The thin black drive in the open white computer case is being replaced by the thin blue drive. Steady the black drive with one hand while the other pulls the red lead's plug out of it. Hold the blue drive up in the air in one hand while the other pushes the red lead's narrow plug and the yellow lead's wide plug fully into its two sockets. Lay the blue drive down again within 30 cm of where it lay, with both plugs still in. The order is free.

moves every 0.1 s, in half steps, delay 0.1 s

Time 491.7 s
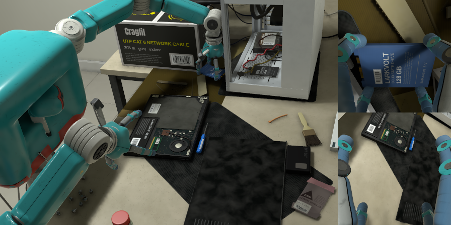C536 R454666445517565574585529455126t500427623i572500623m500572623r428500623e392667372 L518723607492600500402492484098t500556624i555500623m500444623r445500624e456643621

L452484435499474488500
L452488435500472492500
L454492435500470496500
L454496435500470498500
L454500435500472500500
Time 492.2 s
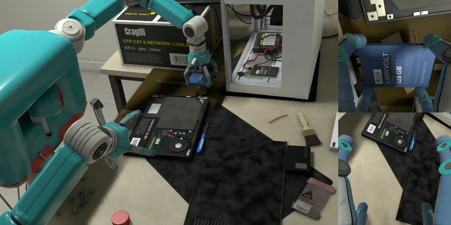C536 R454666445517565574585529455126t500427623i572500623m500572623r428500623e392667372 L505720588503600501410503457098t500556624i555500623m500444623r445500624e449637625

L454502437500472502500e513498489
L454510439498470500500
L454516441498472500500
L457518449500476502500
L465516456500480500500
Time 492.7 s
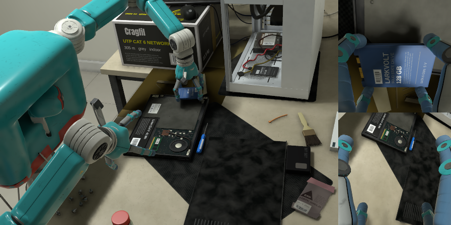C536 R454666445517565574585529455126t500427623i572500623m500572623r428500623e392667372 L493723572502600501423502436098t500556624i555500623m500444623r445500624e452638623

L472512464500484500500
L478508475500488500500
L487504487500492500500
hold
hold
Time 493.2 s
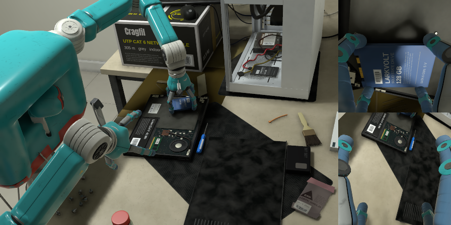C536 R454666445517565574585529455126t500427623i572500623m500572623r428500623e392667372 L487727563502600502433502426098t500556624i555500623m500444623r445500624e456641620

hold
L498498500
L498502500
L498506500
L500508500
L500508500
